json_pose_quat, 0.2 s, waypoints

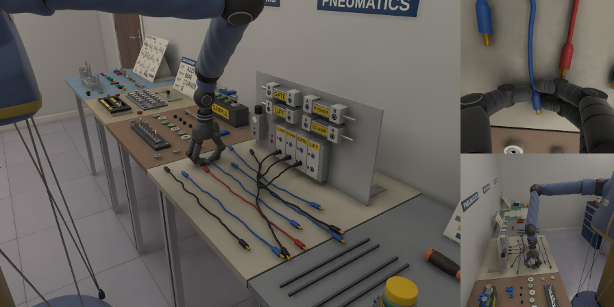R 674 -133 2, 0 5 -100, -100 3 0, 7, tips 0 -19 158, 15 5 160, -15 16 160. Base. Camera 41 -1212 639, 51 74 -43, 82 -58 -3
{"arm": {"position": [0.674, -0.133, 0.002], "rotation": [0.019, -0.697, 0.716, 0.019], "gripper": 0.007, "thumb": [0.000, -0.019, 0.158], "index": [0.015, 0.005, 0.160], "middle": [-0.015, 0.016, 0.160]}, "base": [0.000, 0.000, 0.000]}

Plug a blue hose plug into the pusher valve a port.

{"arm": {"position": [0.674, -0.133, 0.013], "rotation": [0.020, -0.697, 0.716, 0.019], "gripper": 0.000, "thumb": [0.000, -0.009, 0.154], "index": [0.015, 0.000, 0.156], "middle": [-0.015, 0.008, 0.156]}}
